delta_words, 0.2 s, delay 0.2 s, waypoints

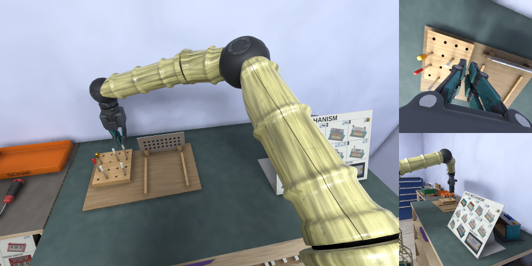R -329 547 590, 0 100 0, 98 0 21, 9. Base. Head -5 41. Camera 693, 0 65 76, 100 0 0

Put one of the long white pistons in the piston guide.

R right 54 up 51 away 15 cw 1 close 1 B500500500 E497500
